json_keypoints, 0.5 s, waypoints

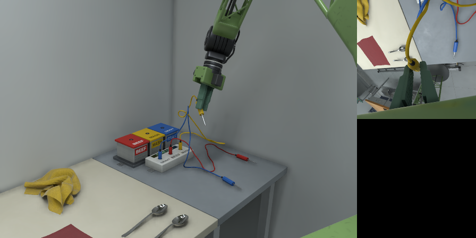R 851 -37 267, -17 38 -91, 20 -89 -41, 15. Base. Camera -143 628 662, 81 -48 -34, -50 -87 3
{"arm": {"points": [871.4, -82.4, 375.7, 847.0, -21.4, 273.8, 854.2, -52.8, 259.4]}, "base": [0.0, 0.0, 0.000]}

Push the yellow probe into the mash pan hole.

{"arm": {"points": [930.8, -90.4, 400.6, 947.6, -28.7, 298.5, 953.8, -46.2, 291.0]}, "base": [0.0, 0.2, 0.000]}
